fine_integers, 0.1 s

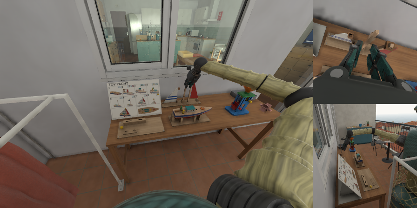R 743 -636 214, 46 -13 -88, -26 -96 0, 25. Camera 129 -39 619, 72 -35 -60, -43 -90 0
74296,-63552,21439,29530,-3970,7515,2480

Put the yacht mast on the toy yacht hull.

76110,-64168,21210,29599,-4008,7582,2479
